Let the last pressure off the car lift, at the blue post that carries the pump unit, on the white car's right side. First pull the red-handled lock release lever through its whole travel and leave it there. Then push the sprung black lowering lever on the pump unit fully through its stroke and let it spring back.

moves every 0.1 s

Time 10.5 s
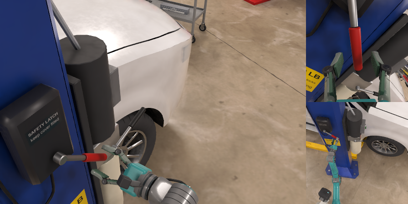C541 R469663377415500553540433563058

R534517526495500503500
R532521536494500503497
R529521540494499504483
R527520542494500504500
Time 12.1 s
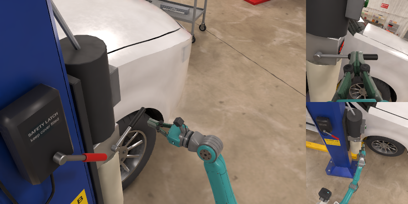C541 R500700451415500552550472582000

R491506523497500503500
R494501512
R499499503500501500500
hold
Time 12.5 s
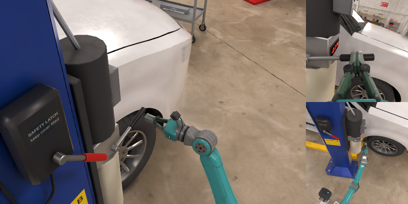C541 R497702458415500553551475582000

hold
hold
hold
R500498498
R499498497
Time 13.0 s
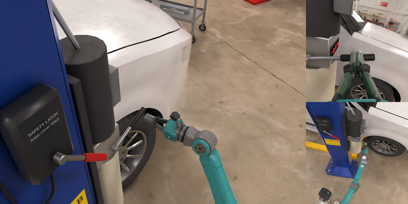C541 R497702457415500553551475582000

R499498498
hold
R501498499
hold
R499498501
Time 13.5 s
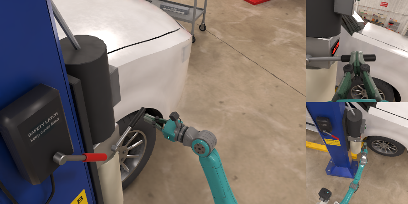C541 R496702457415500553551475582000

R488497507
R477496514
R471498519
R472502520499501501500
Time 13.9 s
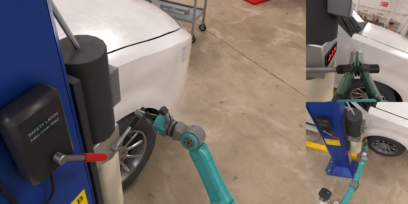C541 R486702464415500553551476582000

R482509514498501501500
R493514509497500502500
R500516506494500504500
R503517504490500507500
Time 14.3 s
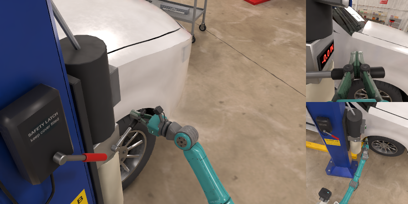C541 R483708469415500553552484584000

R504520503487500508500
R503523503486500509500
R502523502486500509500
R501524500486500509500
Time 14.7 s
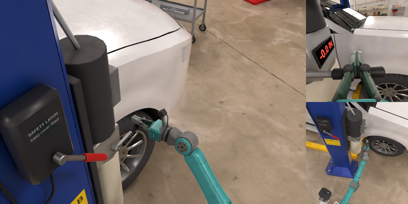C541 R484718470415500553553509584000

R501521499487500508500
R500519498489500507500
R500515498491500505500
R499513497493500504500
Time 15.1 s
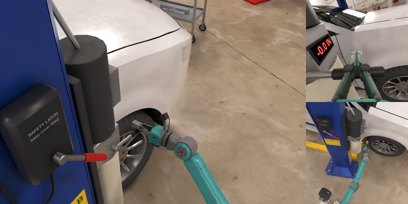C541 R484724470415500553551526582000

R499511497494500503500
R499510497495500503500
R500507497497500502500
hold
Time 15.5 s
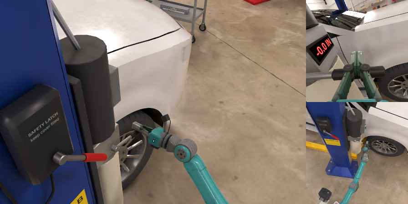C541 R484726470416498554550533580000

hold
R500500498503499496500
R500492499508499493500
R501483499512500492500
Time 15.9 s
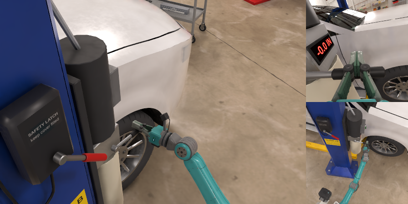C541 R484723470415499553552523583000

R500479499514500491500
R500477498515500490500
R499476497515500490500
R498476495515500490500
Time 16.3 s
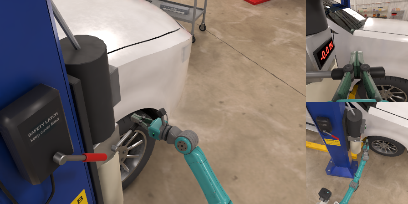C541 R483713470415499553553496585000

R498474493515500490500
R500471489512500491500
R506469485509500494529
R522477478505500497500
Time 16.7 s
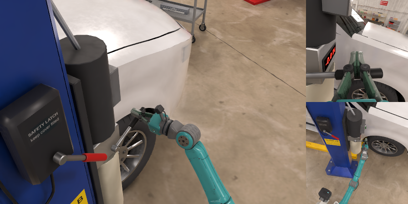C541 R485701464415500553552476582000

R537486473502500499540
R541494473500500500540
R539497475500500500540
R532498479500500500540
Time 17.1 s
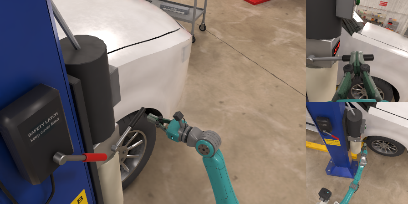C541 R502699453416500554552476582001

R525498484500499500540
R514498490500499500540
R505498496500500501540
R501499499500500500540
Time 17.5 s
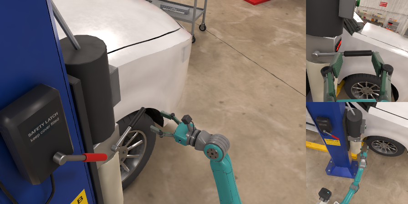C541 R506699450415500553552476582070

R501499499500500500535
hold
R501499499
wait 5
R501498500
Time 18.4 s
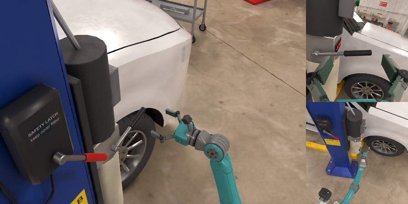C541 R507699450415500553552476582096

R502498500
hold
R501499499
hold
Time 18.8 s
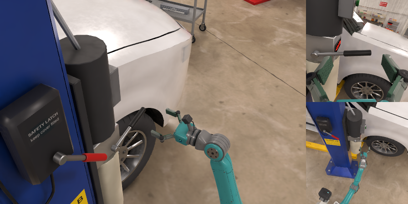C541 R507699451415500553552476582096

hold
hold
hold
hold
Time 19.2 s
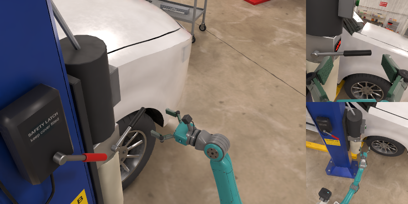C541 R507699451415500553552476582096

hold
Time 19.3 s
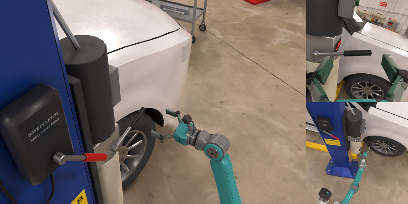C541 R507699451415500553552476582096

hold
hold
hold
hold
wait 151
done
